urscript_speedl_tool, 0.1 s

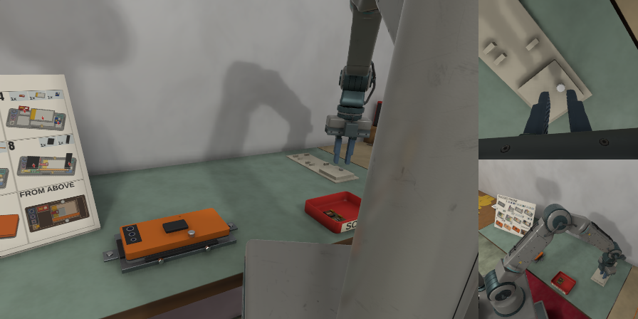R 308 276 802, 0 100 -1, 99 0 -11, 20. Base. Camera 325, 2 34 94, 100 -5 0

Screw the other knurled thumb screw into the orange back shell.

speedl(in_tool([0.008, 0.008, 0.007, -0.03, -0.01, -0.01]), a=5)
rq_move(208)
set_base([0.000, 0.000, 0.00])
